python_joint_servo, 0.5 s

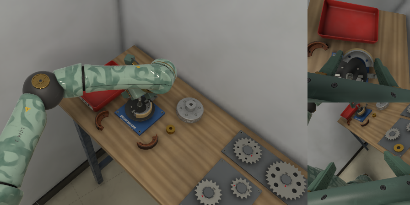R joints 83 38 -31 136 -113 100 5, 392 -58 1081, 16 77 -62, 87 -41 -29, 110. L joints 115 46 -106 76 113 -125 -17, 611 453 913, -1 56 -83, 100 3 1, 71. Torso joints 202. Camera 279 -40 1673, 37 44 -82, 79 -61 3
right.servo_j([1.440, 0.665, -0.542, 2.370, -1.977, 1.739, 0.079])
right.gripper.move(0.110)
left.servo_j([2.014, 0.801, -1.857, 1.323, 1.973, -2.178, -0.301])
left.gripper.move(0.071)
torso.move(0.202)

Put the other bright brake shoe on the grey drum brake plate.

right.servo_j([1.439, 0.666, -0.541, 2.371, -1.977, 1.739, 0.079])
left.servo_j([2.023, 0.749, -1.916, 1.326, 2.103, -2.239, -0.093])
left.gripper.move(0.061)
